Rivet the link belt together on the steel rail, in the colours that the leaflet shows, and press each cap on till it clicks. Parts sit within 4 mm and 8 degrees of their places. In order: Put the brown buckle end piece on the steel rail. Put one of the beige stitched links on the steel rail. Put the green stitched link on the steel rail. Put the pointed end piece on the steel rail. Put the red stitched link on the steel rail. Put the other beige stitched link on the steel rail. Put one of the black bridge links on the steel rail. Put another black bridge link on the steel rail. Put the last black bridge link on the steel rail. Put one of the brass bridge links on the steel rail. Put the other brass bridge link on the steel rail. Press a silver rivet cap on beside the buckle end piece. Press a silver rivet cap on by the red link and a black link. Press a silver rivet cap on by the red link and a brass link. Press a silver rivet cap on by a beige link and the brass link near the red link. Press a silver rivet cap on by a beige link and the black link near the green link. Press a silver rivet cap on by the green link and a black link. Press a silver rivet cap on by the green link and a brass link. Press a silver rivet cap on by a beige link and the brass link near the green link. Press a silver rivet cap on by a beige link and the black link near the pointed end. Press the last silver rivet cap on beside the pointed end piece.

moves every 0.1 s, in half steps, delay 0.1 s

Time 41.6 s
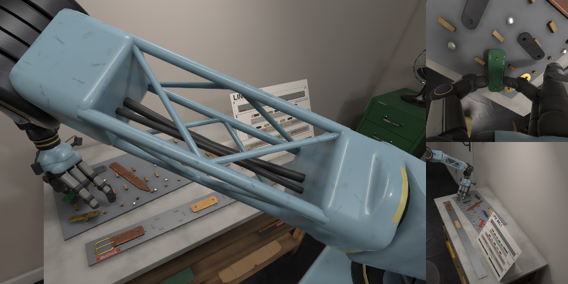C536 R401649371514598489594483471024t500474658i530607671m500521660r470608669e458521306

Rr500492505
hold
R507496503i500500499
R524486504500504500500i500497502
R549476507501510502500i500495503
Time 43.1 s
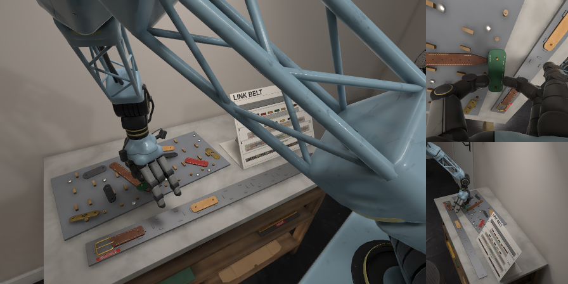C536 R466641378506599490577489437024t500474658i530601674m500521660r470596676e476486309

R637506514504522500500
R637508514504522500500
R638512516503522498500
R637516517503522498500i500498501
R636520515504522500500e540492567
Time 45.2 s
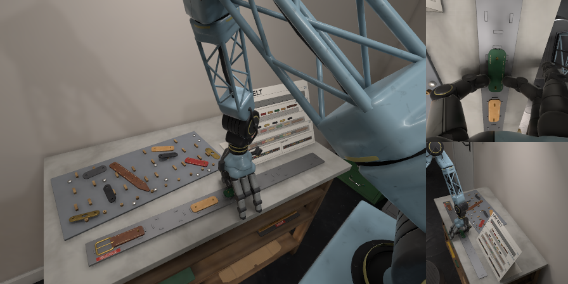C536 R530656386504600495549494413024t500474658i530599675m500521660r470596676e498484345

hold
R500500500
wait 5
Rt500505498i500499500m500492496
R500502500t500502499m500497498
Rt500499500i500501500m500501500
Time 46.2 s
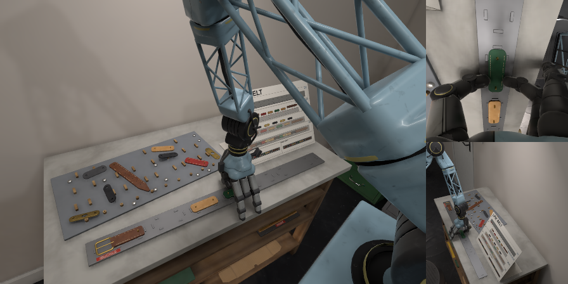C536 R530657386504600495549494413024t500474658i530599675m500521660r470596676e498484345

Ri500501500
Rt500498500m500501500
Rt500498500m500502500
Rt500497500m500503500
Rt500494501i500506497m500506500r500507497
Rt500494501i500513492r500517491
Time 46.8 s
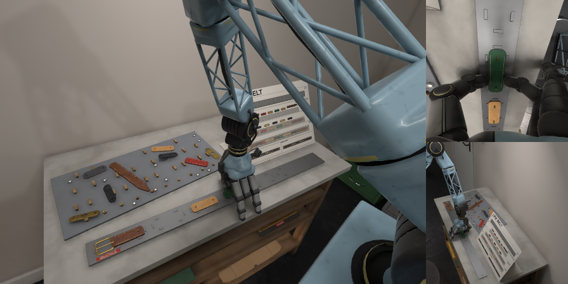C536 R530657386504600495549494413028t500472658i530600675m500524660r470596676e498484345

Rt500494501i500517488r500517490
Ri500512491r500512492
Ri500511492r500512490
Ri500510492r500514489
Rr500512490
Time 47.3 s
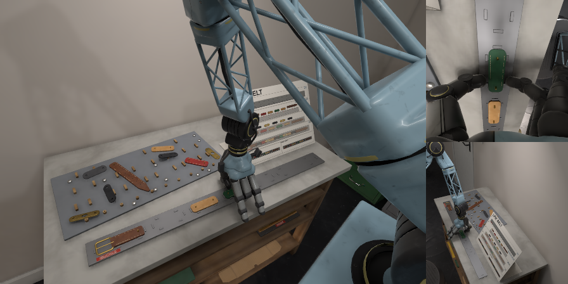C536 R530657386504600495549494413038t500467658i530619662m500528660r470613667e498484345

Rt500499501
Rt500500501i500502498r500505496
Rr500505496
R500500500t500501500
R500484500
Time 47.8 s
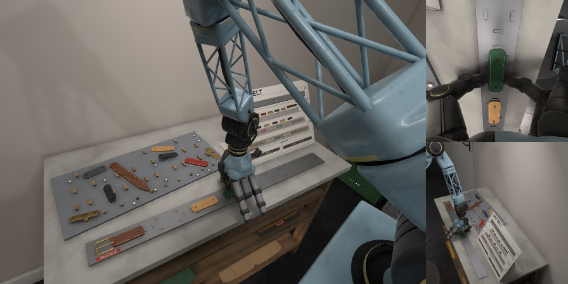C536 R530657386504600495549494413038t500467658i530624657m500528660r470623659e498484345

R496466500500498500500t500501500r500502498
R487460501500482500500t500502500
R479468504500460500500t500503500
R472476508500440500500
R466480510500432500500
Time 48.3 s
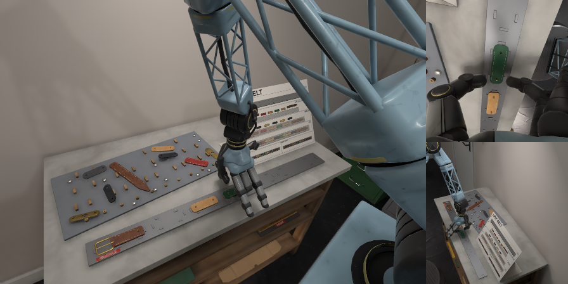C536 R527650387504600496564494424036t500468658i530625657m500528660r470623659e499478339

R460482509502428499500
R459484507502426499500
R459486510500428500500
R457488511500428500500
R455490512501428502500
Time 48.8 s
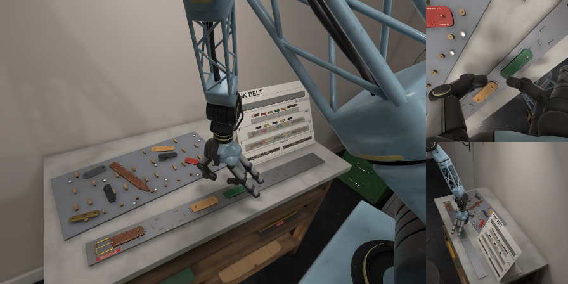C536 R516645389506600500597494478035t500470658i530625657m500528660r470623659e501474335

R456490509501428502500
R457490511501428502500
R455494512501428502500
R454494510501428502500
R454494510501428502500
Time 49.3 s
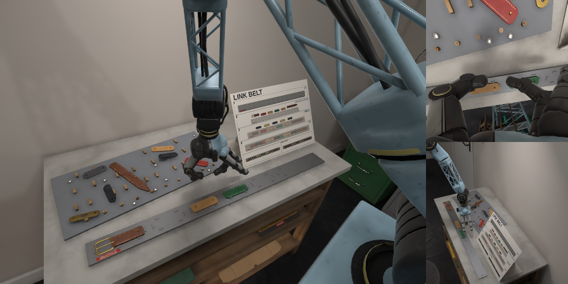C536 R505643392504600504590495543035t500470658i530625657m500528660r470623659e505471336

R453494511501428502500
R453496511501430502500
R454496513499430503500
R454496510499428503500
R454496510498428501500
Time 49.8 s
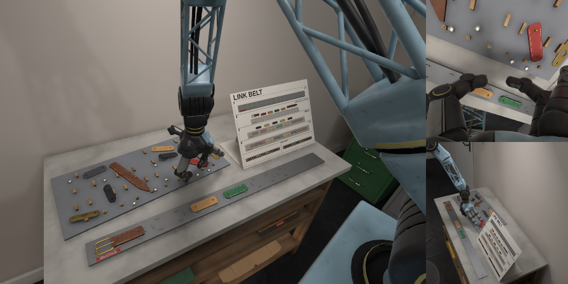C536 R494642395500600506552495585035t500470658i530625657m500528660r470623659e509470339

R453498511498428501500
R453500511499428503500
R454500513499428503500
R453498511499428503500
R452500510498430501500
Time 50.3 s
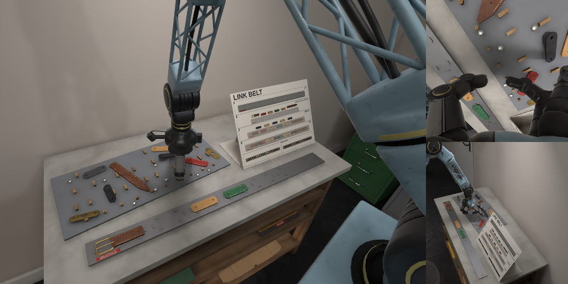C536 R480642398496600503482496598035t500470658i530625657m500528660r470623659e515472348

R453500511498430501500
R453502511498428501500
R453502511499428503500
R454502510499428503500
R454504510498428501500
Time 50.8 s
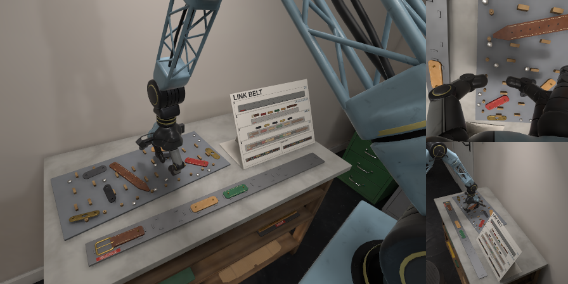C536 R468642401494600499426496567035t500470658i530625657m500528660r470623659e518477356

R452504510498428501500
R452506510498428501500
R454504510500428500500
R456506509500428500500
R453506509500430500500
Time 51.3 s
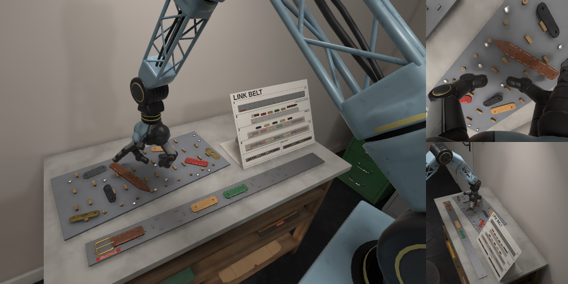C536 R456643403497600495400497508035t500470658i530625657m500528660r470623659e519485364

R456510509497430499500
R456510509497428499500
R458512508500428500500
R459514507500428500500
R464514507500434500500
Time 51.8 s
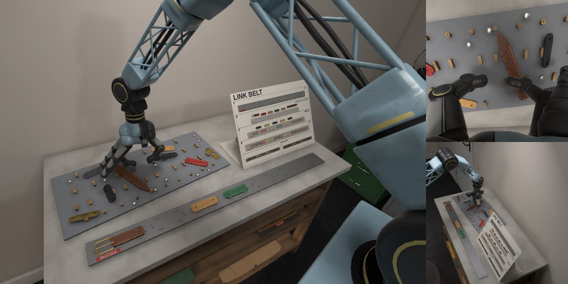C536 R445645405501600493413497452035t500470658i530625657m500528660r470623659e517494370

R469516508500444500500
R477518505500462500500
R481520503500478500500
R487514501500490500500
hold
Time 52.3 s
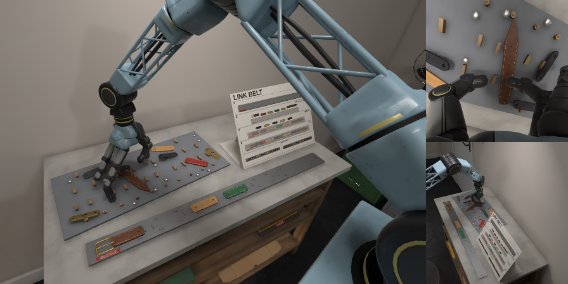C536 R438650407504600493442497419035t500470658i530625657m500528660r470623659e514505375

R502500499
hold
hold
R498494485502502503500
R496490467504506510500
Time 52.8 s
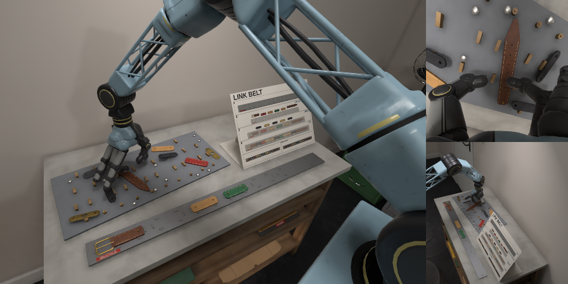C536 R438650407504600494442497418035t500470658i530625657m500528660r470623659e514504374

R495498458503506512500
R496514464502506511500
R496520479
hold
hold
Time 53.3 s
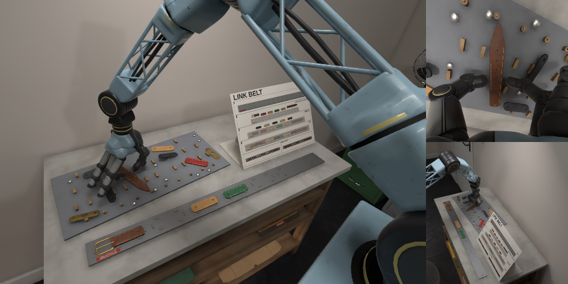C536 R436652399497600496439495421035t500470658i530625657m500528660r470623659e514500372

hold
hold
R502504499
R502508499
R500510500
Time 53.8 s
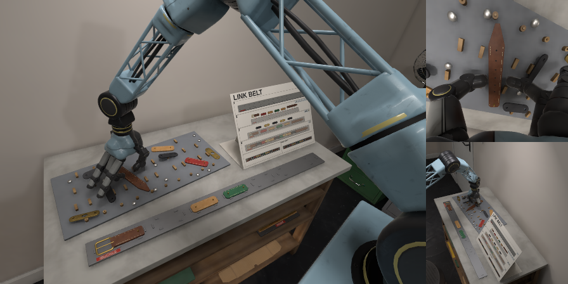C536 R436652399497600496439495421035t500470658i530625657m500528660r470623659e514500372

R500508500
R500508500
R500510500
R500510500
R500510500
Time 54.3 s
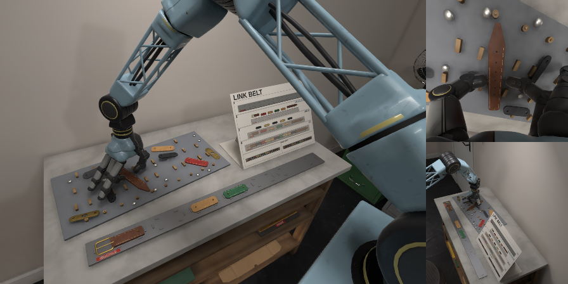C536 R436655399497600496439495421035t500470658i530625657m500528660r470623659e513502372

R500508500
R500508500
R500508500
R501508502
R501506502
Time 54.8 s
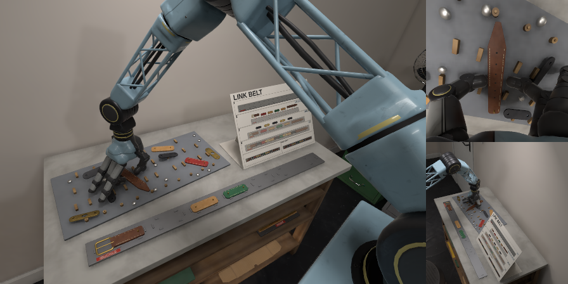C536 R436657399497600496439495421035t500470658i530625657m500528660r470623659e513503373

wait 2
Rt500501500m500497500r500502498
Rt500504500m500495500
Rm500495500
R499502498498500501500t500504500m500495500
Rt500503500m500495500
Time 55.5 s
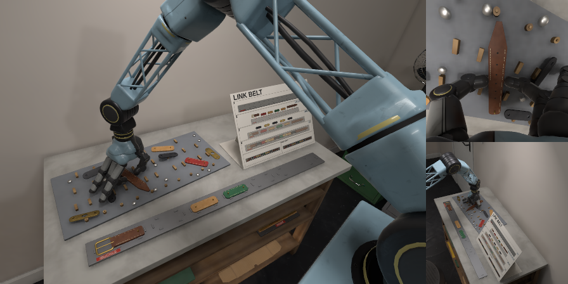C536 R436658399497600496439495421028t500472658i530625657m500524660r470622660e512504373

Rm500495500
Rt500499500m500498499
Rt500501499i500496504m500495497r500500499
R500498500i500493506r500498502
R500484500t500503499i500493506m500494498r500496503
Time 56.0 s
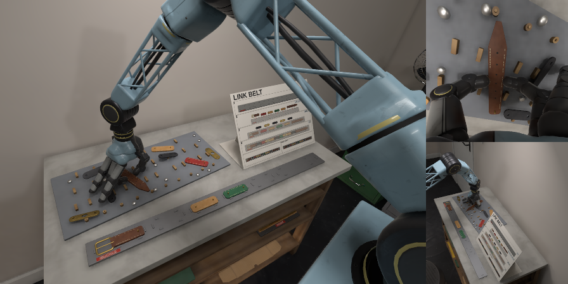C536 R436657399496600495439494421024t500473658i530622659m500521660r470619662e513504373

R501472502i500494505r500498502
R500460500t500504498i500493505m500494498r500497502
R500464500t500505498i500492506m500493497r500498502
R502480499t500506498i500492505m500492497r500497502
Ri500492505r500497502
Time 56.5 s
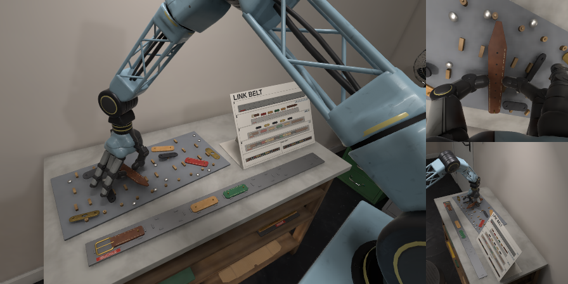C536 R436650399496600495439494421024t500473658i530612667m500521660r470612667e515499372

R500500500i500493505r500497502
Ri500492505m500491496r500495503
R504494500500502500500
R518486495500506500500i500499501r500496503
R532476491500518500500i500499500r500495503
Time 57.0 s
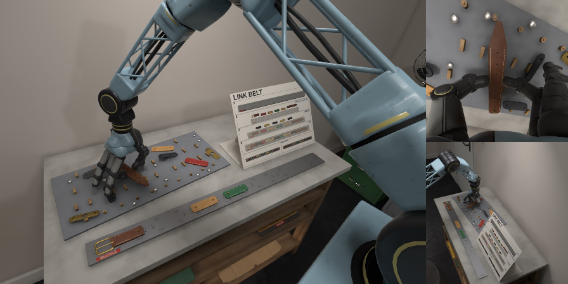C536 R438649398496600495438494422024t500474658i530602674m500521661r470607671e516497371

R547474484500536500500
R557476478500552500500i500502499r500500499
R571480474500564500500i500499500r500500499
R577482472500570500500r500498501
R583484473500572500500i500500499r500494503
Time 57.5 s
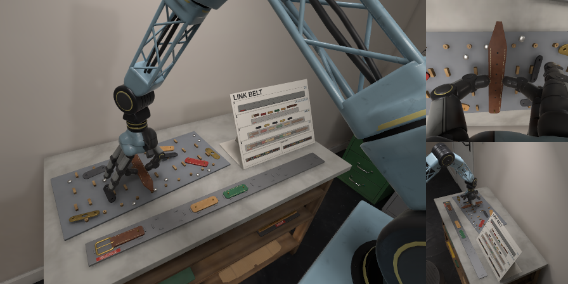C536 R453643393494600498409494459024t500474658i530601674m500521661r470603672e520482363

R584486475499572498500i500498501r500494503
R585488477499570498500i500496502
R586490478499570498500r500497501
R585490481499572498500r500497501
R585492484499572498500
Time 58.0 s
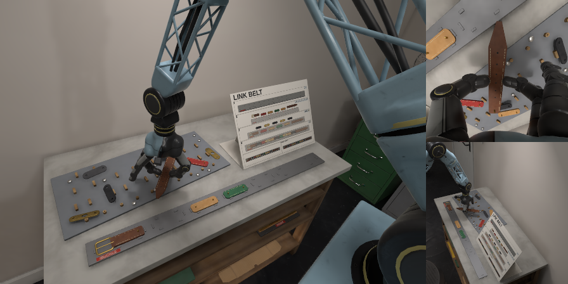C536 R475641387494600501403494522024t500474658i530597676m500521661r470596676e523470352

R585494488501570497500
R586494490501570497500
R585494491500572500500
R585496496500572500500i500498500
R586498497499570498500
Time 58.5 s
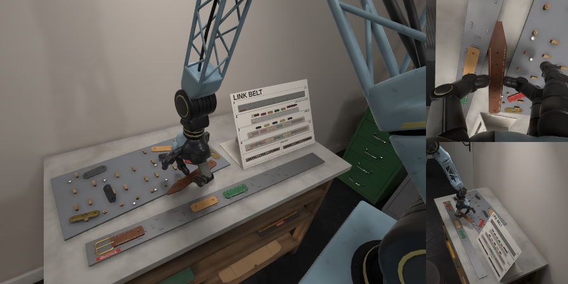C536 R497639385496600505436494576024t500474658i530596676m500521661r470595676e526463345

R585498500499570498500
R585498503501572497500
R585500507501572497500
R582500509499572498500
R583500511500572500500
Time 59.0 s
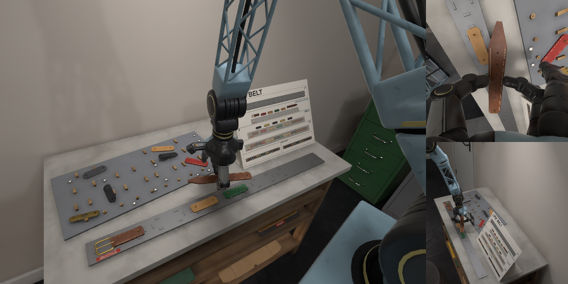C536 R519639386500600506495494600024t500474658i530595676m500521661r470595676e530461344

R585500514500570500500
R582502517501570497500
R582502521499572498500
R581504522499572498500
R583504525500572500500
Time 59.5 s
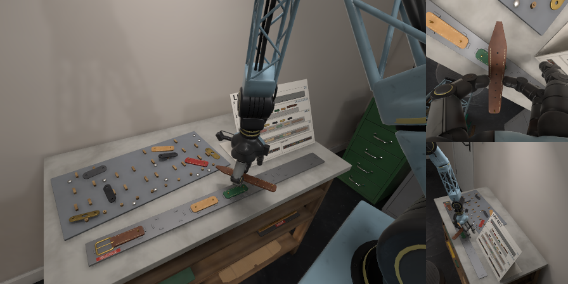C536 R538639390503600504551495586024t500474658i530595676m500521661r470595676e534461347

R579506528502570499500
R579506530501570497500
R579506535499570498500
R577508539500572500500
R577510539500572500500
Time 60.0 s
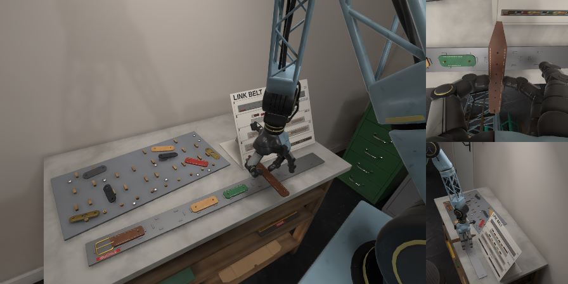C536 R561641399505600501595495532024t500474658i530595676m500521661r470595676e538466355

R576510541501570497500
R576510544501570497500
R573512548502570499500
R573514551502570499500
R571516552500570500500
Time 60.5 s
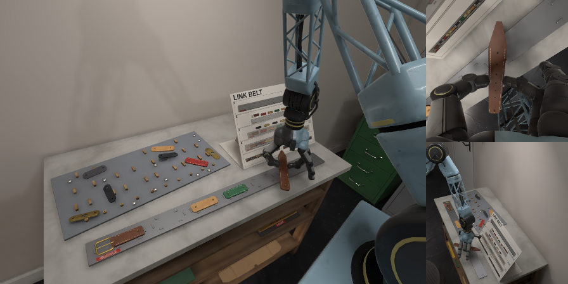C536 R580644410505600498595494469024t500474658i530595676m500521661r470595676e538476366

R569518553500570500500
R569522556502570499500
R563524555502568499500
R552526548500560500500
R544526539500548500500
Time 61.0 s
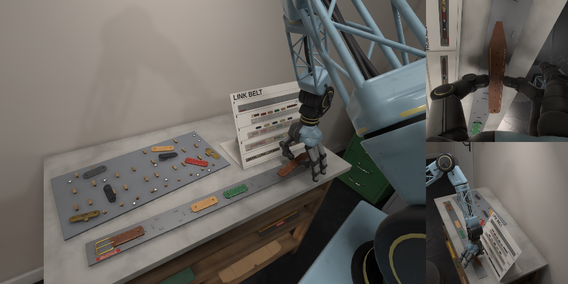C536 R597650423503600495560494420024t500474658i530595676m500521661r470595676e539491379

R532528527502528499500
R522526517
hold
hold
R498498501
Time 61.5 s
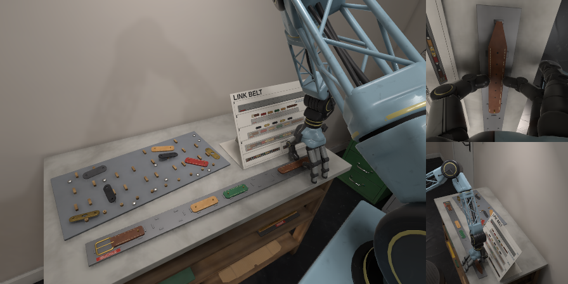C536 R602655427502600495550494413024t500474658i530595676m500521661r470595676e541498383

R500500500
R500502500
R499504498498502501500
R498506497
R499508498498500501500
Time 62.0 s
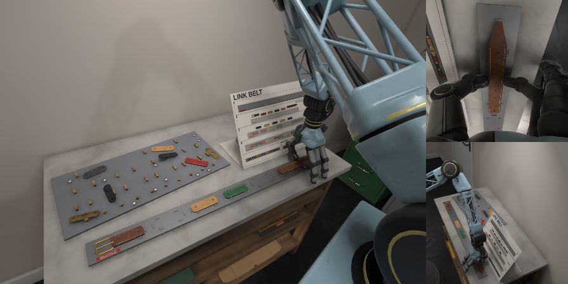C536 R601656427502600494549494413024t500474658i530595676m500521661r470595676e541498384

R499508498
R500508500
R500508500
R500500500
hold
hold
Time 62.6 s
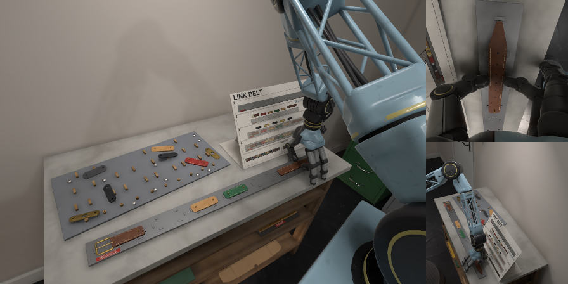C536 R601657427502600494549494413024t500474658i530595676m500521661r470595676e541499384

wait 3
Rt500505498m500493497
Rt500502499m500497499
Rt500499500m500501500
hold
Rt500498500
Rm500502500
Rt500497500i500505498m500504500r500505497
Rt500495500i500515492m500507500r500516491
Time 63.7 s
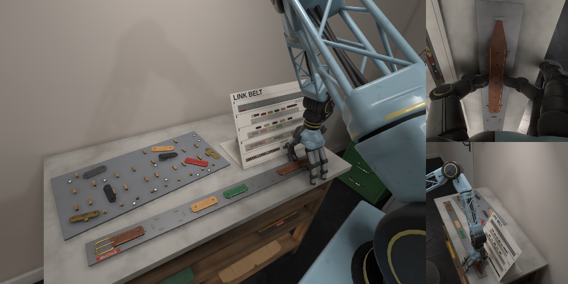C536 R601657427502600494549494413027t500472658i530595676m500523661r470595676e541499384

Rt500497500i500517491m500505499r500517491
Rt500499500i500516490r500521487
Ri500514490r500516489
Ri500512491r500512491
Ri500509493
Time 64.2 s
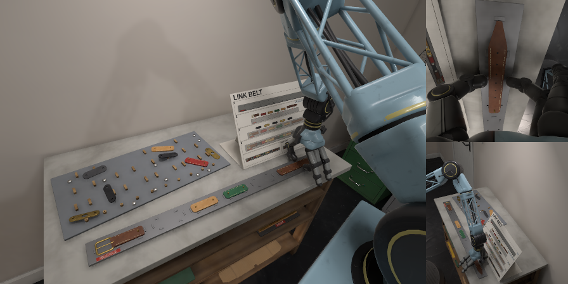C536 R601657427502600494549494413035t500470658i530616663m500528660r470620661e541499384

Ri500506495
Rr500501499
hold
hold
R496478498t500499500m500501500r500502498
R487458491500498500500r500502498
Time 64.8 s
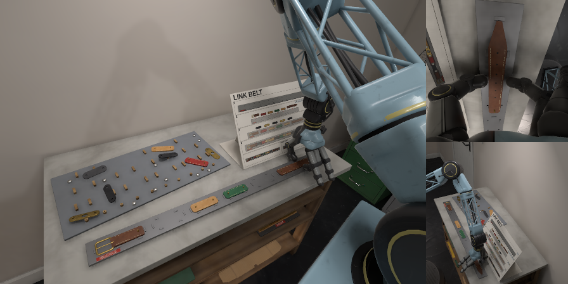C536 R601657427502600494549494413035t500470658i530624657m500528660r470623659e541498384

R464450473500488500500
R437456453500474500500
R412464437500458500500r500503497
R401468430500450500500
R397476428500446500500
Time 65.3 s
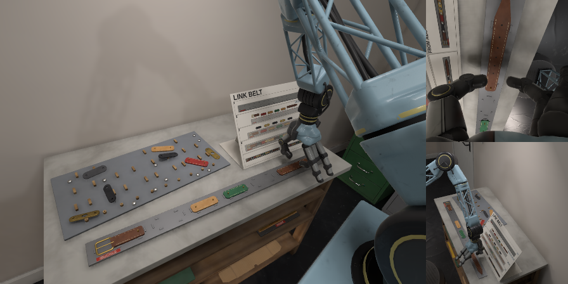C536 R587646417503600495567495426036t500469658i530624657m500529660r470623659e534482370

R395480429498446501500
R394484430497444499500
R393486433499442498500
R390490440500442500500
R392492446498440501500
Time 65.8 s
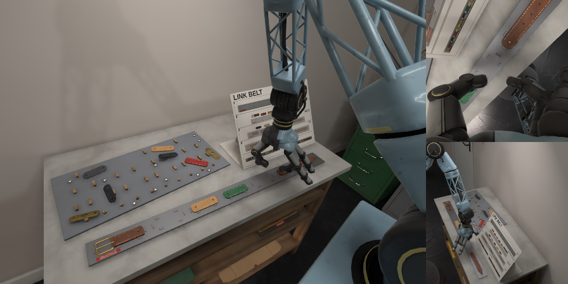C536 R563641401505600497593494463036t500469658i530624657m500529660r470623659e526471356

R393494455498438501500
R393496462500436500500
R395496472501436502500
R396498481499434503500
R399502498498432501500
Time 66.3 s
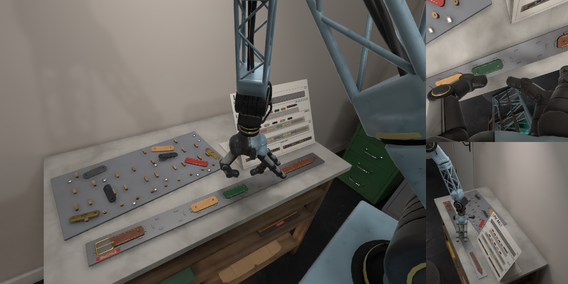C536 R532640390506600501597494524036t500469658i530624657m500529660r470623659e517465340

R400504511500430500500
R406506527501430502500
R414508540501430502500
R422512559499432503500
R427516575499434503500
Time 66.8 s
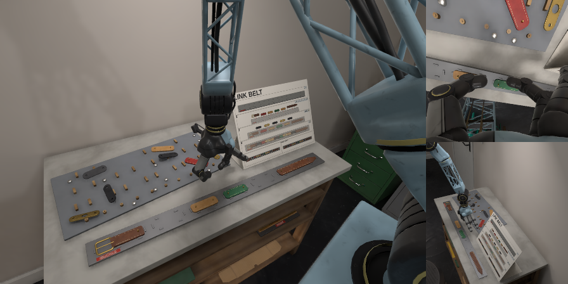C536 R508641396505600504564494577036t500469658i530624657m500529660r470623659e511470341

R439520591499436503500
R449522599501438502500
R462526596501446502500
R472530587501456502500
R482532564501474502500
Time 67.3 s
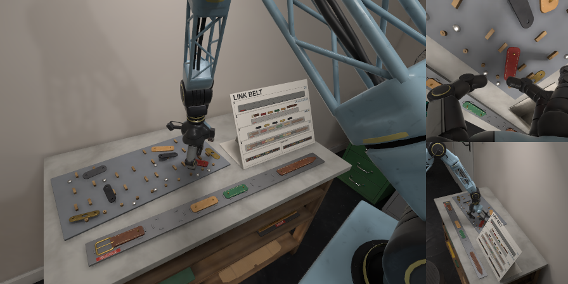C536 R494646417502600505519495598036t500469658i530624657m500529660r470623659e512479353

R489528543501490502500
R495518518
hold
hold
R500498500
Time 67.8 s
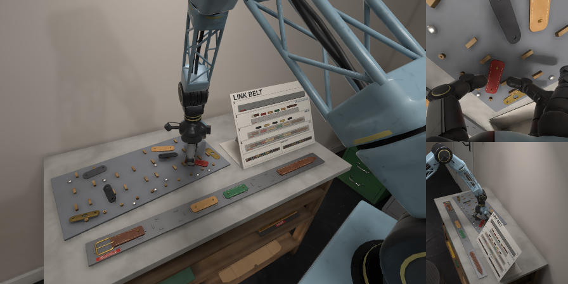C536 R492652426501600505507495600036t500469658i530624657m500529660r470623659e512487361

hold
hold
R500502500
R500506500
R500508500
R500510500
